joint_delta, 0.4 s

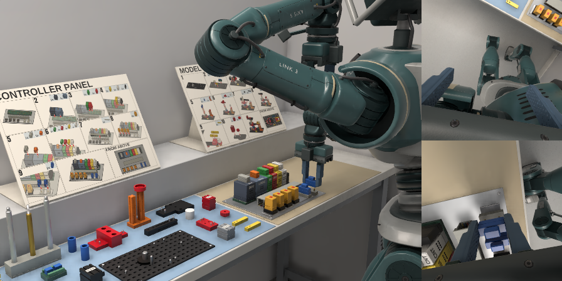R joints 85 56 -117 131 -113 69 2, 303 -204 850, 0 0 -100, -98 21 0, 37. L joints 118 43 -56 140 -34 103 -70, 165 154 1195, 0 0 -100, 0 -100 0, 110. Torso joints 422. Base. Camera -240 1248 1416, 52 -81 -28, -84 -54 0

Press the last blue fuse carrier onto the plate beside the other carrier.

R492495498494492495505490
